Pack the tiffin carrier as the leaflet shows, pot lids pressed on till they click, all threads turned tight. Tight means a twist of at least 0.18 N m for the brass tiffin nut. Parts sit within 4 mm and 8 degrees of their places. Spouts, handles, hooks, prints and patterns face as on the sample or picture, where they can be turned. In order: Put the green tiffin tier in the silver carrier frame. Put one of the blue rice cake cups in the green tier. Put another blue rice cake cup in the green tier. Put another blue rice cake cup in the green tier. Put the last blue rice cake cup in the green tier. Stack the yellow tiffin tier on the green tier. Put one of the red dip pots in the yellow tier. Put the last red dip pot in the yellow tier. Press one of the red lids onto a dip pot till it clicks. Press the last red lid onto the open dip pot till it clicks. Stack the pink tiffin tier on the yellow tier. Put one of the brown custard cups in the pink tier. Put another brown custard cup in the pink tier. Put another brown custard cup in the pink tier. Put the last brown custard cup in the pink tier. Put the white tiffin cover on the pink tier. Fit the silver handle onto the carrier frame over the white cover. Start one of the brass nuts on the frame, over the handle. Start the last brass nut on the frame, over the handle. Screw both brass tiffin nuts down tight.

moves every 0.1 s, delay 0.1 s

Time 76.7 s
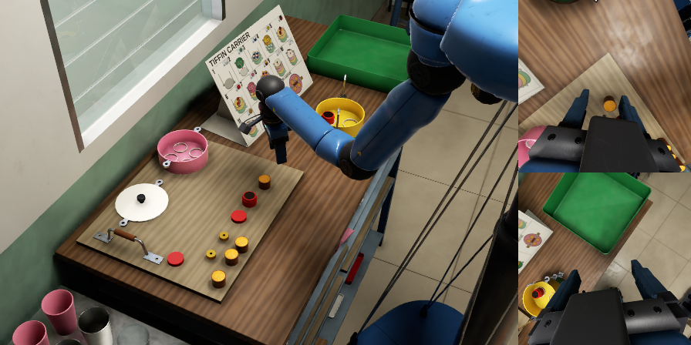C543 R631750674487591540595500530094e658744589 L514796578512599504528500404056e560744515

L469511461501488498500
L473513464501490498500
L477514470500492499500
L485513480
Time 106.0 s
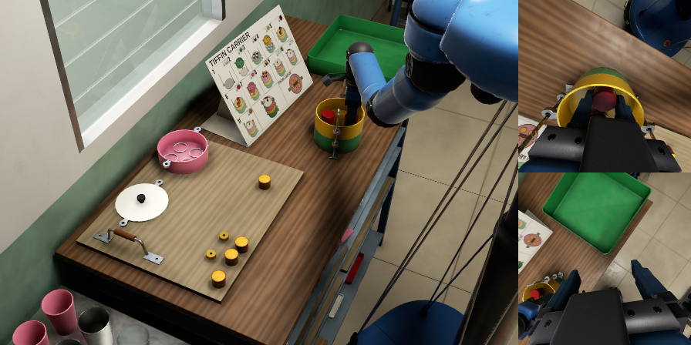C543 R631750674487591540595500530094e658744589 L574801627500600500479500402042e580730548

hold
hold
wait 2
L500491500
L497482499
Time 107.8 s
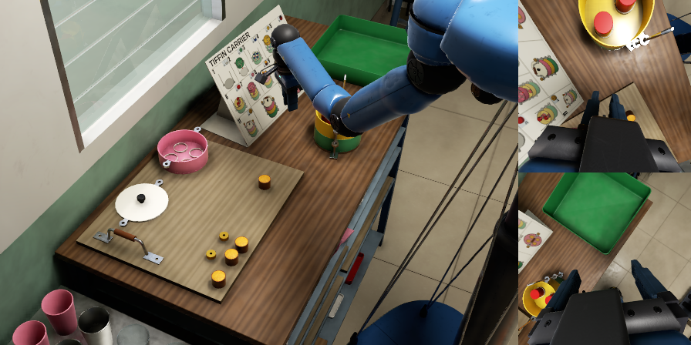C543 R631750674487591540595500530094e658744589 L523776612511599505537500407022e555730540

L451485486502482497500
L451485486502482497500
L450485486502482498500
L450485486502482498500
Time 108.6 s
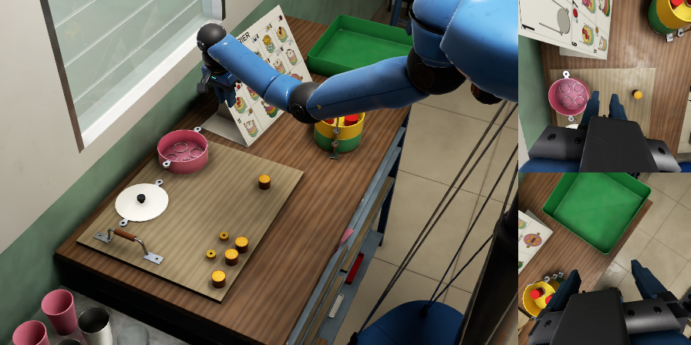C543 R631750674487591540595500530094e658744589 L478763600514597519581500441022e529716536

L466499490502490500500
L480504494
L492504498
L498501500
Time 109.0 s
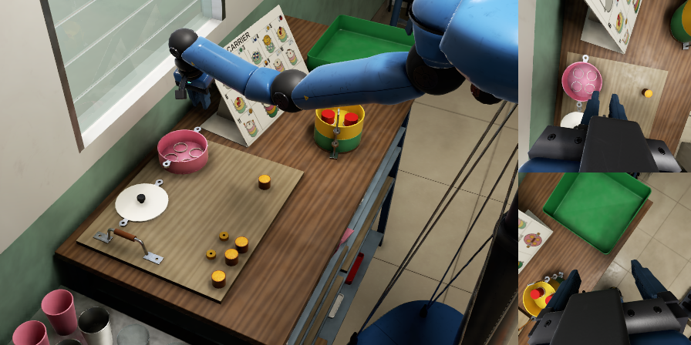C543 R630750674487591540595500530094e658744589 L463762595512596523589500455022e520707535

L501500500
hold
hold
R500503500e500504500 L500503500e500502501
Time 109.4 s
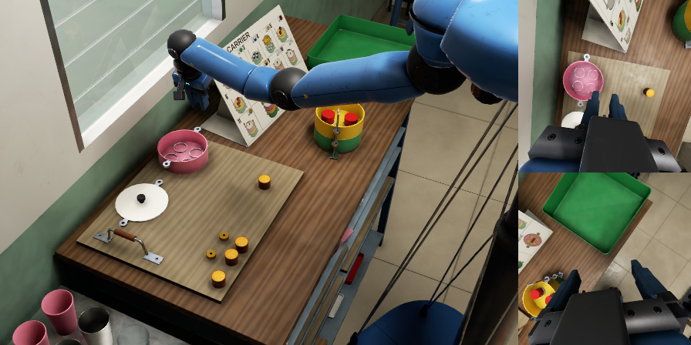C543 R631750674487591540595500530094e658744589 L462763595512597523589500454022e520707535

R500509500e500510500 L500509500e500508501
R500516500e500516500 L500516500e500515501
R500521500e500520499 L500521501e500518501
R500525500e501521497 L500525501e500519501
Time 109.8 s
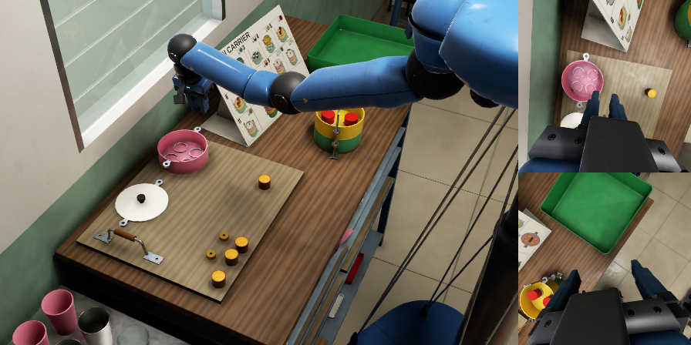C543 R631754674487591540595500530094e658748589 L462767595512597523589500454022e520711535

R500523500e501520498 L500523500e500519500
R500519500e500519500 L500519499e500519500
R500517500e500519501 L500517499e500519500
R500518500e500519501 L500518500e500519500
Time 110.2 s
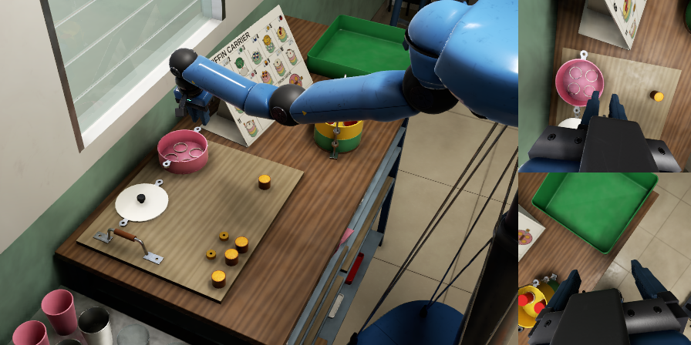C543 R631764674487591540595500530094e658757588 L462777595512597523589500454022e520719535

R500519500e500520500 L500519500e500519501
R500520500e500520500 L500519500e500519501
R500519500e500520500 L500519500e500519500
R500518500e500519500 L500519500e500519500
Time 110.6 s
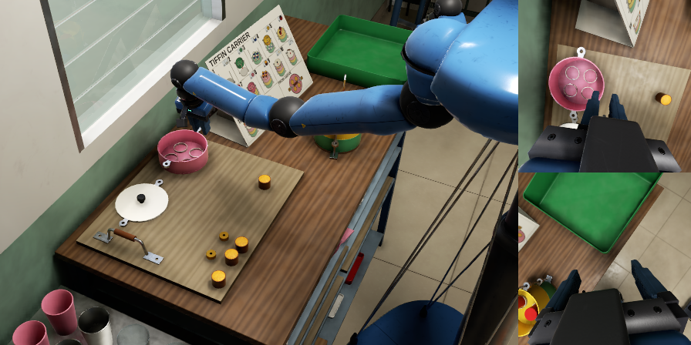C543 R631773674487591540595500530094e658765588 L462786595512597523589500454022e520728535

R500518499e500519501 L501518500e500519500
R500518499e500519501 L501518500e500519500
R500518500e500519501 L500518500e500519500
R500518500e500519501 L500518500e500519500
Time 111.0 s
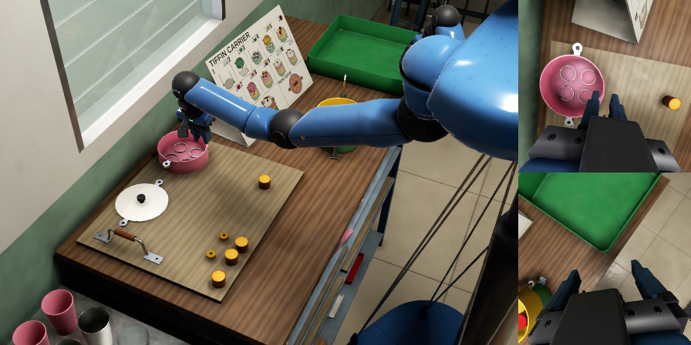C543 R630781674487591540595500530094e658774588 L462794595512597523589500454022e520736535

R500516500e499519502 L500515500e500519500
R500510500e499515503 L500510500e500516500
hold
hold
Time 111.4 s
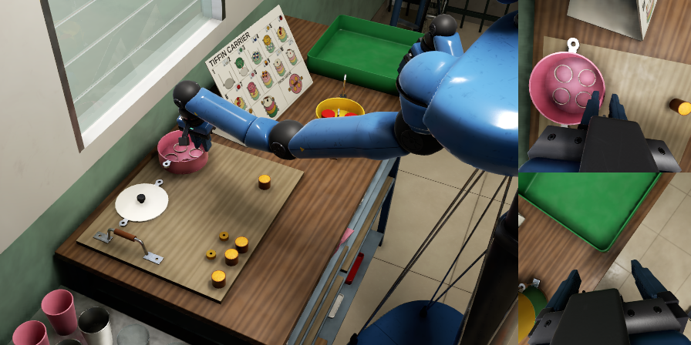C543 R630788674487591540595500530094e658782589 L462801595512597523589500454022e520745535

hold
hold
hold
L500506500
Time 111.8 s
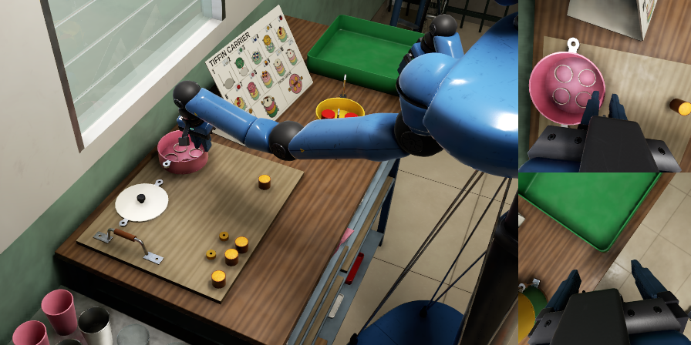C543 R631788674487591540595500530094e658782589 L462801595512597523589500454022e520745535

L501511500
L501517500
L500520500
L500517500
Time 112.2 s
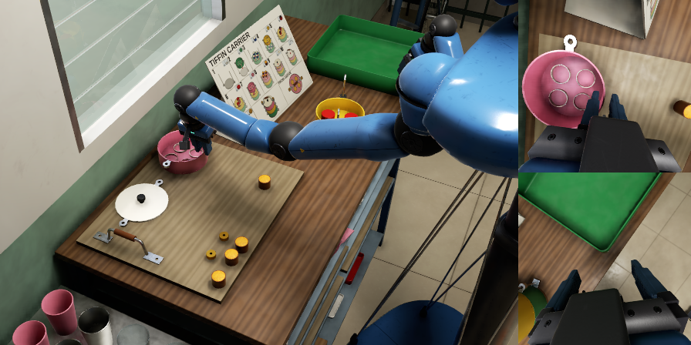C543 R630788674487591540595500530094e658782589 L462806595512597523589500454022e520745535

L500511500499499500479
L500506500
L500502500500500500500
hold
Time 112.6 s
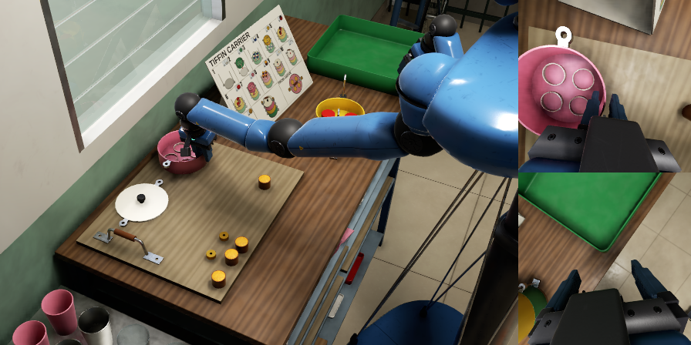C543 R630788674487591540595500530094e658782589 L462811595512597522589500455022e519743535

L500500500
hold
hold
hold
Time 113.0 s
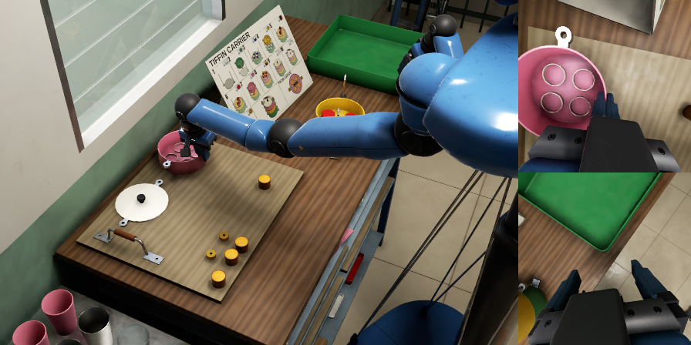C543 R630788674487591540595500530094e658782589 L462811595512597523589500455004e519743535

hold
R500499500 L500499500
R500494500e500494500 L500494500e500495500
R501487500e500487500 L500487500e500487500
R501481500e500482500 L500480500e500482500
R501477499e500479501 L500475500e501482499
